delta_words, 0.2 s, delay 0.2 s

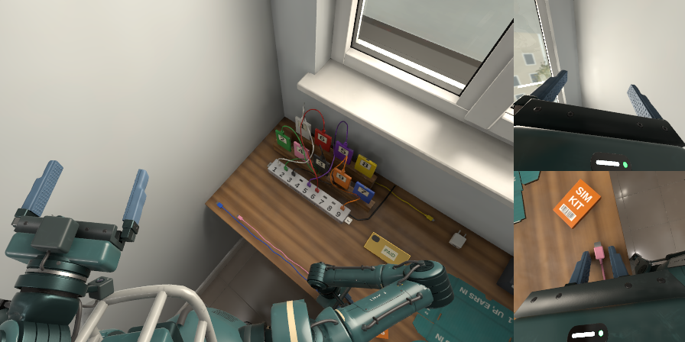R 125 1126 10, 41 83 -38, -67 -1 -75, 33. L -274 339 167, 6 11 99, -97 -21 9, 110. Base. Camera 1142, -14 90 42, 99 15 0

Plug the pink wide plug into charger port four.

R right 1 down 1 tipaway 0 close 33 L right 0 B500500500
